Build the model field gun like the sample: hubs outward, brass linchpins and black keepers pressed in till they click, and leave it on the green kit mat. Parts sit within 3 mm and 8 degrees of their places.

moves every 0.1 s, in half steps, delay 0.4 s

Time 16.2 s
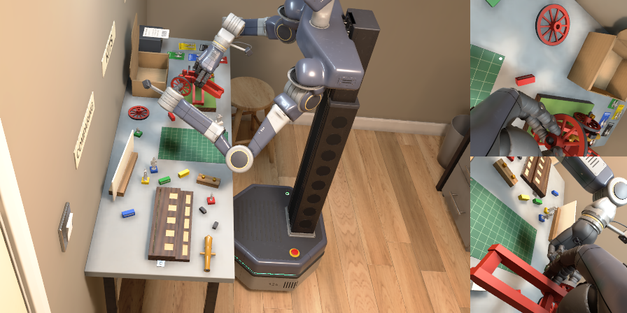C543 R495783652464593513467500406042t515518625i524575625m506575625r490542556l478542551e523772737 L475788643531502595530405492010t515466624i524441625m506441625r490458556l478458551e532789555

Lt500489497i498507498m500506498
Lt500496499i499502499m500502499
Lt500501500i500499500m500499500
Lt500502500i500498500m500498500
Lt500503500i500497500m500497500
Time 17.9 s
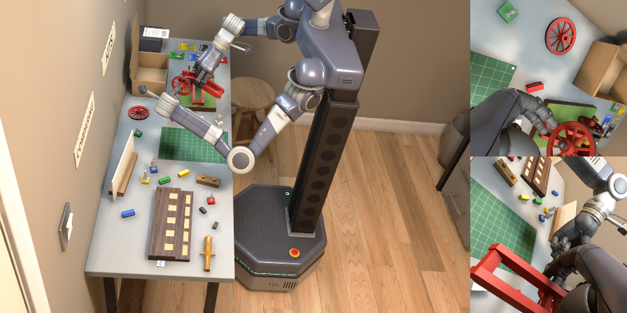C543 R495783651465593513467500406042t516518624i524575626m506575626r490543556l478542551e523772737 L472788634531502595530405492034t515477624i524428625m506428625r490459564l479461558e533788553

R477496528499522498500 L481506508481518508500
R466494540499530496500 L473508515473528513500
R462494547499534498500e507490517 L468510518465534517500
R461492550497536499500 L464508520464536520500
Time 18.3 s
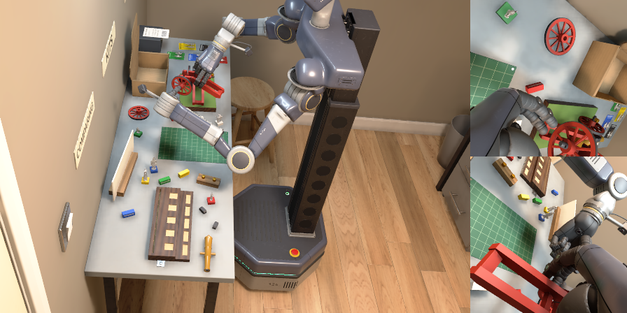C543 R494783652465593513466500406042t516518624i524575626m506575626r490543556l478542551e523772737 L472788634532503595531405493034t515477624i524428625m506428625r490459566l478461559e532788554

R463492549497538499500 L464504518467536523500
R462492547497538499500 L466504519470534526500
R462492547497536499500 L468504518471534528500
R462492547497536499500 L468504518472536530500
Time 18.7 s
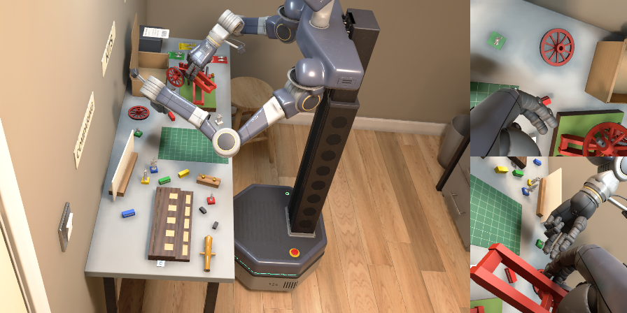C543 R486782662471593520444501417042t516518624i524575626m506575626r490543556l478542551e524771740 L465791637551528582541409505034t515477624i524428625m506428625r490460566l478461559e520775558

R462492547499536498500 L468504518474536531500e475448556
R460492548497536499500 L468506518477536532500e486458548
R460492548497536499500 L470508518480536536500e490472541
R462492547498536501500 L472510519482536537500
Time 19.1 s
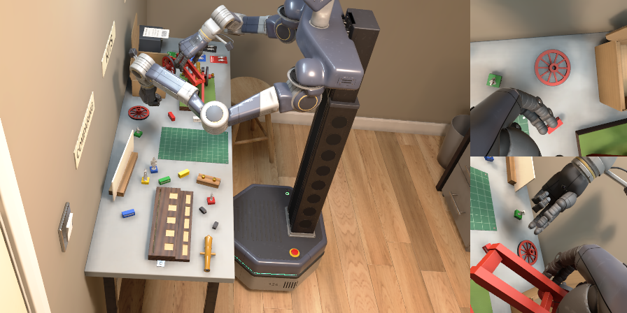C543 R478781673479595525423500436042t516518624i524575626m506575626r490543556l478542551e526770742 L457793640562555556560421511034t515477624i524428625m506428625r490460566l478461559e509761571

R462492545498536501500e494486502 L474514517485534538500
R462492545498536501500e492484500 L475516514487536538500
R462492547498536501500e491486499 L475520514491536538500
R462492547498536501500e490488495 L477524513494536540500
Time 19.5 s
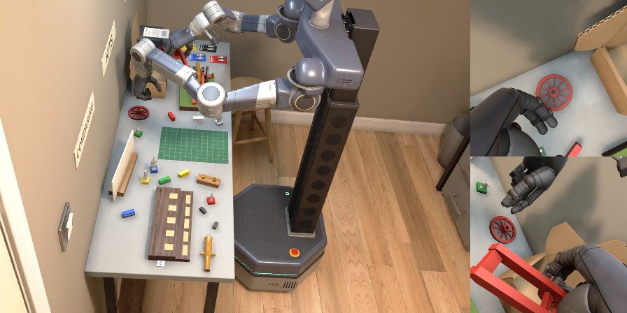C543 R469779684489595528408501460042t516518624i524575626m506575626r490543556l478542551e526768743 L450796643557578527580440503034t515477624i524428625m506428625r490460566l478461559e505752582

R460492548498536501500e487484492 L478528511495536539500
R462492545496536501500e487486492 L480534510500536540500
R464492547496536501500e487486492 L483536507502534539500
R469492541498532501500 L490532507504528532500
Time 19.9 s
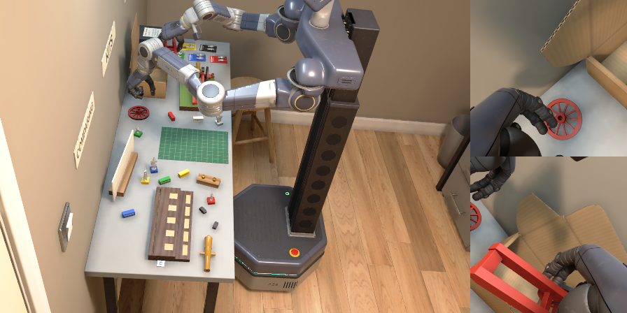C543 R460778695497596527401500488042t516518624i524575626m506575626r490543556l478542551e524765743 L442801646536593506592466483034t515477624i524428625m506428625r490460566l478461559e504752583

R476494531499524503500 L493524504503520522500
R488496514501512502500 L496512501502510512500
R497496505
hold
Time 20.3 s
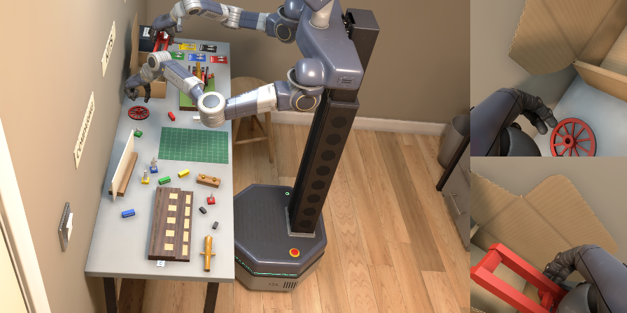C543 R451777706504597524401500516042t516518624i524575626m506575626r490543556l478542551e522762742 L437809648507600498591493458034t515477624i524428625m506428625r490460566l478461559e506758577

hold
hold
hold
R503498495 L503500497
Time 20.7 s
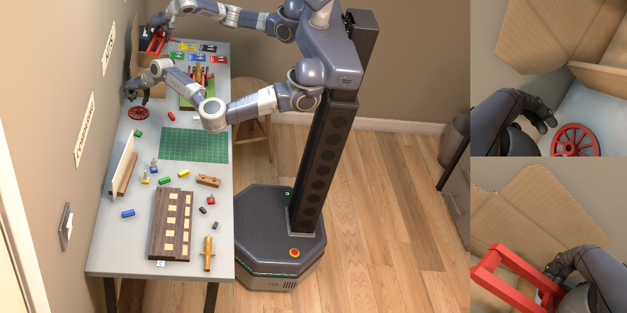C543 R448777709506597524403500524042t516518624i524575626m506575626r490543556l478542551e521761741 L435812649499600499588500452034t515477624i524428625m506428625r490460566l478461559e508761575

L503500495
hold
hold
hold
L503514501
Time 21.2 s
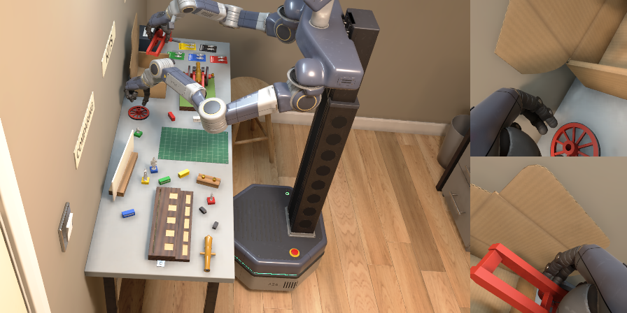C543 R448777709506597524403500523042t516518624i524575626m506575626r490543556l478542551e521761741 L435812649500600499588500452034t515477624i524428625m506428625r490460566l478461559e508762575

L503530501
L503538501502502499500
L503538501
L502532499
L504526499e502506506
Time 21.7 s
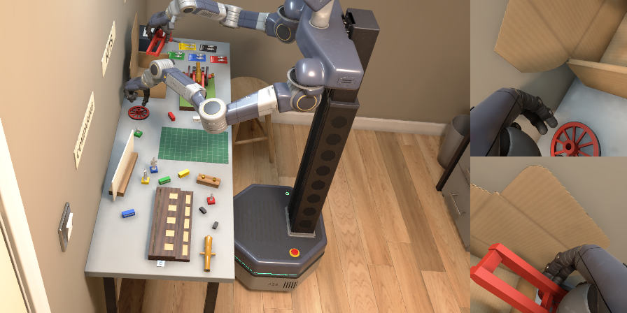C543 R448777709506597524403500523042t516518624i524575626m506575626r490543556l478542551e521761741 L435813649500600500588500452034t515477624i524428625m506428625r490460566l478461559e508762575

L504512499
L502502499
Rt500518497m500490497
hold
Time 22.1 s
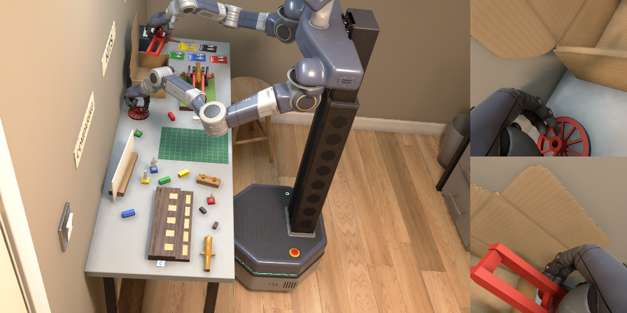C543 R448777709506597524403500523042t516518624i524575626m506575626r490543556l478542551e521761741 L435822649500600500588500452034t515477624i524428625m506428625r490460566l478461559e509767576

Lt500496500i499504500m500504500
Li499505500
Lt500496500i500505500m501505500
Lt500496500i500505500m501505500
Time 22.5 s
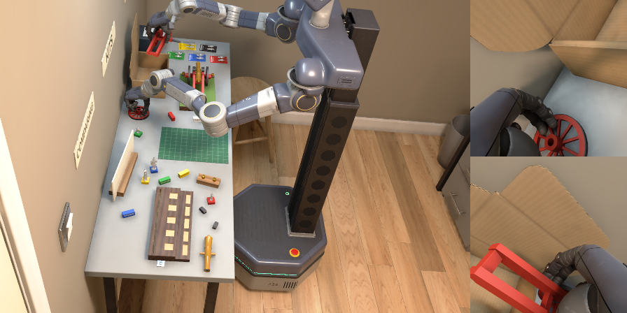C543 R448777709506597524403500523042t516518624i524575626m506575626r490543556l478542551e521761741 L435824649500600500588500452034t515477624i524428625m506428625r490460566l478461559e509767576

Li500505500m500505500
Lt500497500i500505500m500505500
Lt500496500i500505500m500505500
Li500505500m500505500
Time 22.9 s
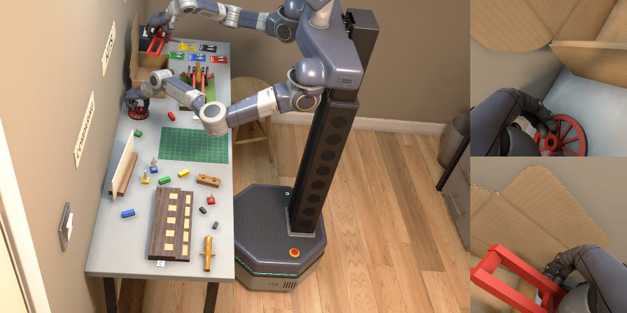C543 R448777709506597524403500523042t515518624i524575626m506575625r490543556l478542551e521761741 L435824649500600500588500452026t515474624i523433625m506432625r490460566l478461559e509767576

Lt500496500i500505500m500505500
Lt500498499i500501499m500501499
Lt500492497i499503498m500502498r500500499l501499499
Lt501486496i499505498m499505497r500500497l501499497
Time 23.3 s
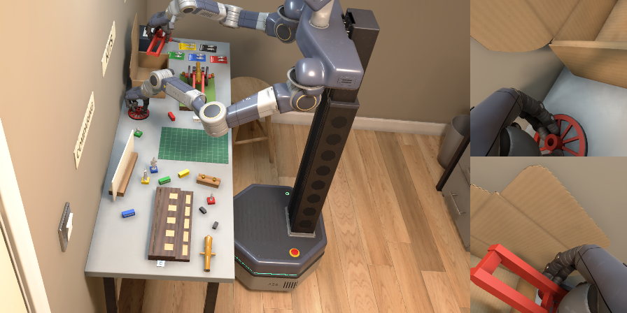C543 R448777709506597524403500523042t515518624i524575626m506575625r490543556l478542551e521761741 L435823649500600500588500452016t515470624i524439625m507439625r490460566l478461559e509767576

Lt501486496i499506498
Lr500500497
Li498507498m500507498r500500497l500500498
Ll500500498
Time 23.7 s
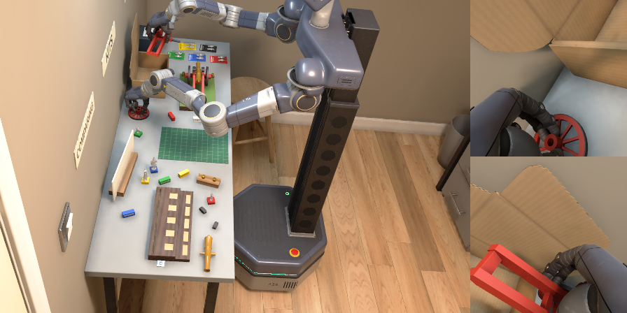C543 R448777709506597524403500523042t515518624i524575626m506575625r490543556l478542551e521761741 L435823649500600500588500452013t515469624i524441625m507440625r490460565l479461558e509767576

Lm500507497r500500497l500499498
R503496495
R500498481t502518497i498491499 Lr500499497l500499498
R499500463502500499500 L503496497
